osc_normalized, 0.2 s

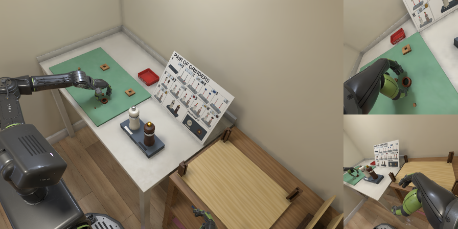R 359 -329 199, -12 78 -61, 99 15 0, 64, tips 15 7 124, 24 86 125, 6 86 125, -10 41 66, -22 39 60. L 492 469 54, 0 0 -100, -98 -22 0, 47, tips 15 -17 124, 24 -79 125, 6 -79 125, -10 -40 66, -22 -39 59. Base. Camera 82 -447 1113, 46 44 -78, 75 -65 7

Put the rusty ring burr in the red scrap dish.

[0.000, 0.000, 0.000, 0.000, 0.000, 0.000, -0.34, 0.000, 0.000, 0.000, 0.000, 0.000, 0.000, 0.000, 0.000, 0.000, 0.000, 0.000, 0.000, 0.000, 0.000, 0.000, 0.001, 0.005, -0.109, 0.000, 0.000, 0.000, 0.08, -0.002, 0.022, 0.003, 0.000, 0.000, 0.000, 0.000, 0.000, 0.000, 0.000, 0.000, 0.000, 0.000, 0.000, 0.000, 0.000, 0.000, 0.000]
